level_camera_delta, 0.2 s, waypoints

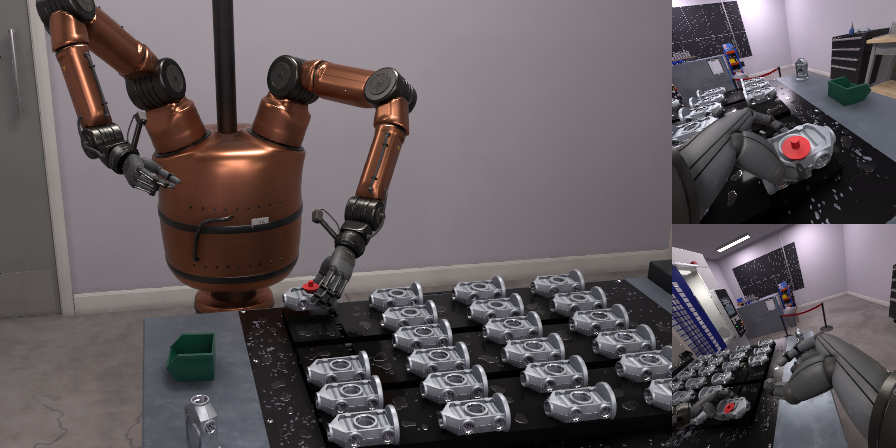R -323 488 1624, 92 37 -10, -10 -3 -99, 13, tips 13 21 103, 13 57 104, 5 37 61, -8 34 54. L -40 706 1575, -62 76 -20, -20 10 98, 49, tips 13 -7 105, 17 -68 105, 3 -68 105, -10 -68 102. Camera 747, 0 33 94, 100 -1 0

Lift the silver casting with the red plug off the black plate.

R552515488501494511513t500492502i500510502m500500501r500500501 L501472501500500500485t502466493i500520496m501511497r500504499
